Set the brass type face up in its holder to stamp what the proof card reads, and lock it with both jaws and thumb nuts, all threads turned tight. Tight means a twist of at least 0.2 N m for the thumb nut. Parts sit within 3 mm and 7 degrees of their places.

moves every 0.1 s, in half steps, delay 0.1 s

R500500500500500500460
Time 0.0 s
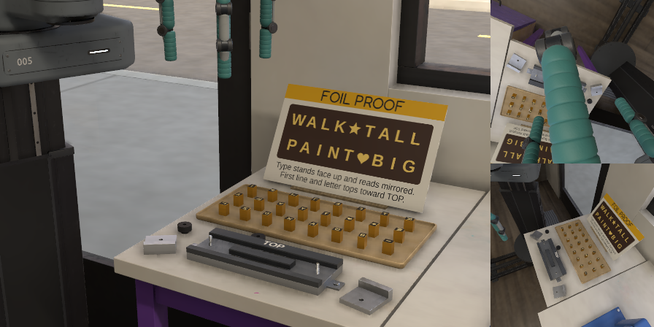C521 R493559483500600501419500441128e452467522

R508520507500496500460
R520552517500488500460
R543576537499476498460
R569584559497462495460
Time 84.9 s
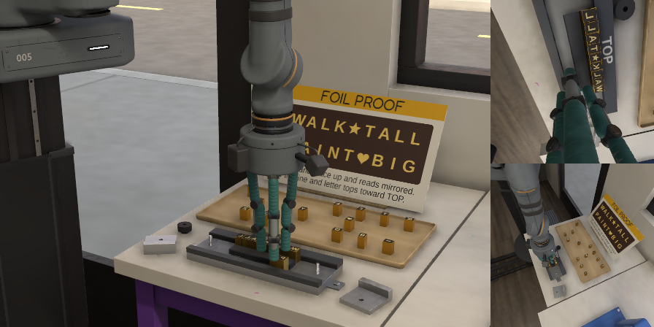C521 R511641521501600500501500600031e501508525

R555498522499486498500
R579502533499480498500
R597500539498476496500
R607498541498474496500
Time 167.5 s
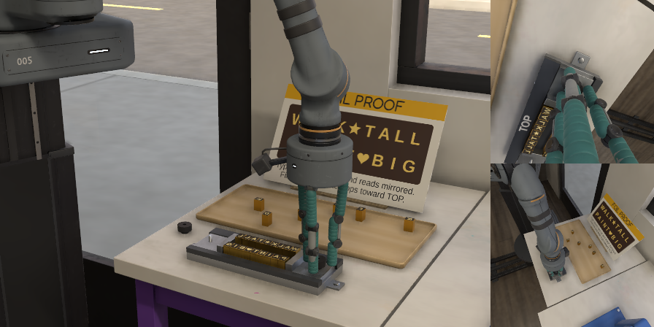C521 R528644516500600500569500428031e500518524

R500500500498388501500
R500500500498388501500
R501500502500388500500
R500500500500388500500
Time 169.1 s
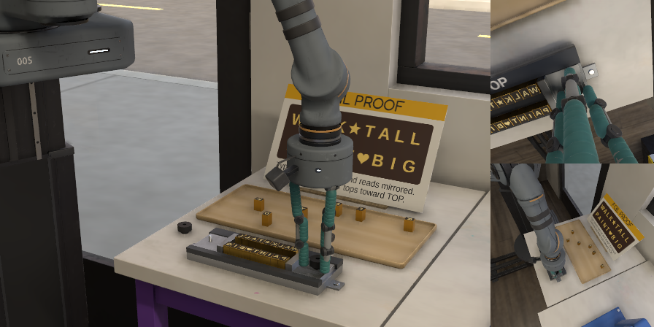C521 R528644516500600500597500477027e499519523

R500500500502612499500
R500500500502612499500
R500500500502612499493
R500500500502614499500
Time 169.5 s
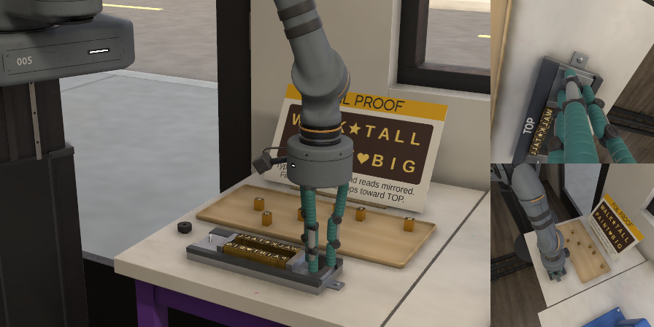C521 R528645516500600500546500411025e500519524

R500500500502612499500
R500500500502612499500
R500500500502612499500
R500500500502612499500
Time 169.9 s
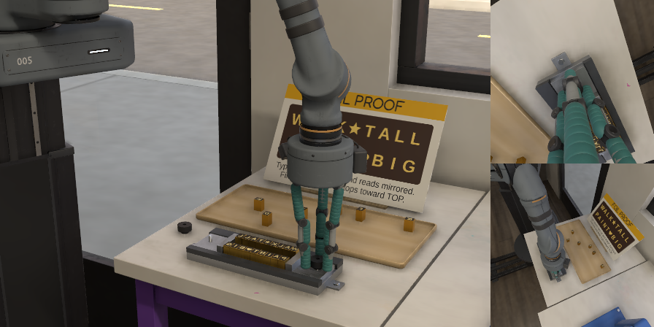C521 R528645516500600500462500407024e501518524

R500500500502606499500
R500500500502580499500
R500500500500552500500
R500500500500540500500
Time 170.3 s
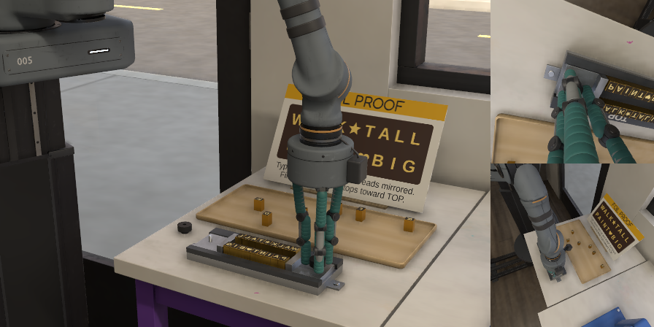C521 R528645516500600500412500453024e502518525

R500500500501538497500
R500500500499536498500
R502500499500542500500
R502500499500568500500
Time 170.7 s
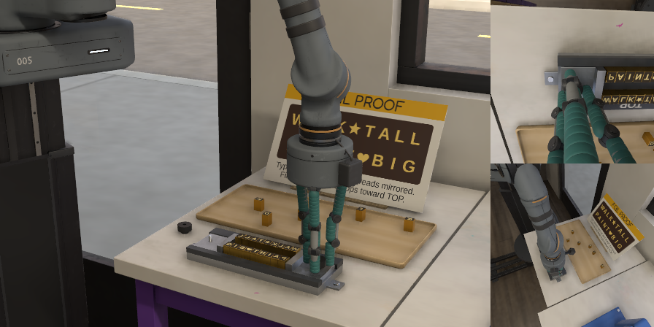C521 R528645516500600500402500480024e503517525

R502500499500596500500
R502500499502610499500
R502500499500612500500
R502500499500612500500
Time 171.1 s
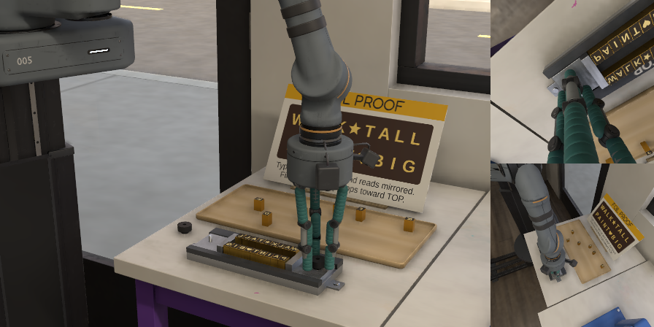C521 R528645517500600500414500551024e503517526

R502500499501612497500
R502500499499612498500
R501500497500604500500
R501500497502564499500
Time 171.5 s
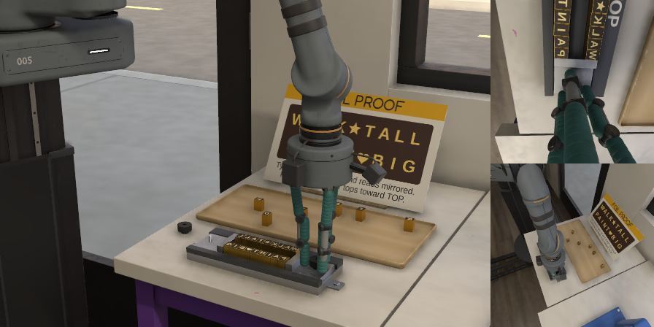C521 R528645517500600500481500598024e504517527

R501500497500522500500
hold
hold
R501500497499500498510
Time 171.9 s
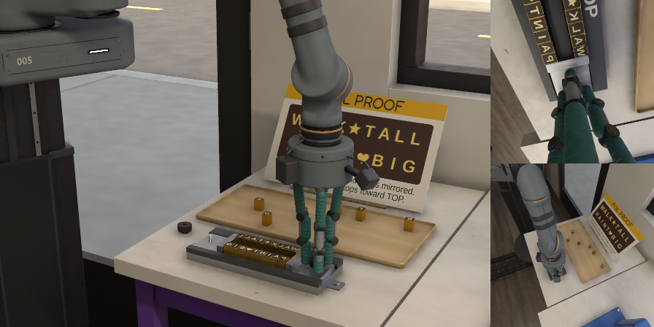C521 R528645517500600500501500600024e504518527

R501500497499500498506
hold
hold
R498500501501494502500
